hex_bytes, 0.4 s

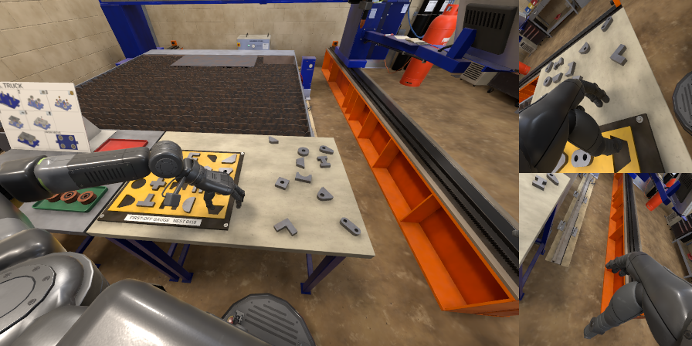R 487 329 87, 0 100 0, 34 0 94, 96, tips 15 -12 123, 21 106 124, 4 106 125, -13 107 122, -28 104 102. L -113 463 300, -1 100 -1, -99 -1 -17, 65, tips 15 -7 125, 24 -87 126, 6 -87 126, -10 -40 66, -21 -38 59. Base. Head 20 45. Camera 1391, -1 73 68, 100 1 0

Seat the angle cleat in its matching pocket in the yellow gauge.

7FB8018028008008000008008008008008008008008008008008008008008008009D63D28078087FC656530800800800800800800800800800800800800800800800800800800800800
